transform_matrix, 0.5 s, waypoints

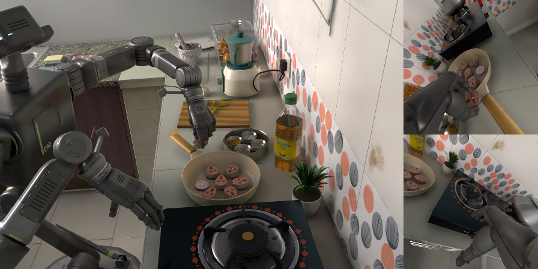R 434 -244 985, 0 0 -100, 100 0 0, 96, tips 15 -12 123, 21 106 124, 4 106 125, -13 107 122, -28 104 102. L 483 212 889, -1 1 -100, -54 84 1, 20, tips 15 -22 124, 15 -70 125, 7 -44 71, -10 -40 63, -21 -39 57. Base. Camera 763 -860 1631, -21 81 -54, 98 20 -7
right matrix: 0.000 1.000 -0.003 0.434 1.000 0.000 0.000 -0.244 0.000 -0.003 -1.000 0.985; gripper: 0.096; thumb: 0.015 -0.012 0.123; index: 0.021 0.106 0.124; middle: 0.004 0.106 0.125; ring: -0.013 0.107 0.122; little: -0.028 0.104 0.102
left matrix: -0.840 -0.543 -0.006 0.483 -0.543 0.840 0.006 0.212 0.001 0.009 -1.000 0.889; gripper: 0.020; thumb: 0.015 -0.022 0.124; index: 0.015 -0.070 0.125; middle: 0.007 -0.044 0.071; ring: -0.010 -0.040 0.063; little: -0.021 -0.039 0.057
base: 0.000 0.000 0.000

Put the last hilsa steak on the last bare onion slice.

right matrix: -0.001 1.000 -0.001 0.433 1.000 0.001 -0.001 -0.244 -0.001 -0.001 -1.000 0.985
left matrix: -0.974 -0.225 -0.002 0.506 -0.225 0.974 0.005 0.100 0.001 0.005 -1.000 0.864; gripper: 0.006; thumb: 0.015 -0.025 0.123; index: 0.015 -0.066 0.125; little: -0.022 -0.039 0.058
